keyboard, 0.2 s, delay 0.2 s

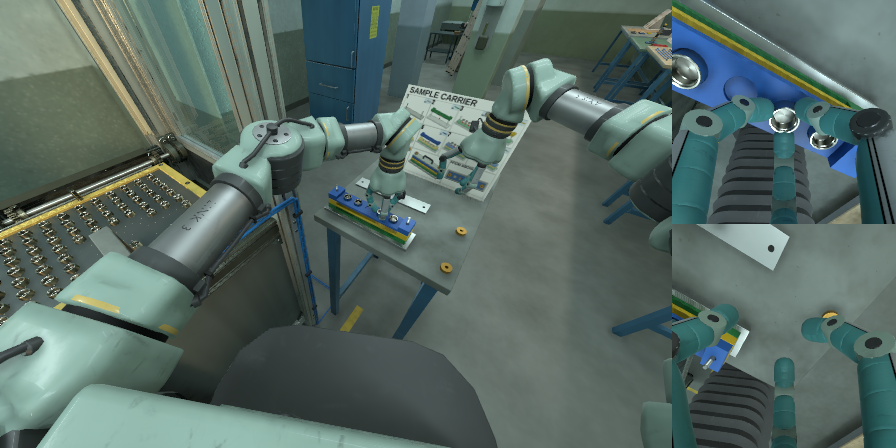R 329 372 493, -12 99 8, 79 14 -59, 48, tips 0 -47 147, 21 12 147, -21 13 146. L 132 456 472, 0 100 1, 92 0 40, 20, tips 0 18 146, 15 -9 146, -16 -9 146. Base. Head 8 47. Camera 532, 0 74 68, 100 0 0

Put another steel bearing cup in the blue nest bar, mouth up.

L> f3 x1 thumb 0 5 2 index 5 -3 2 middle -6 -2 2
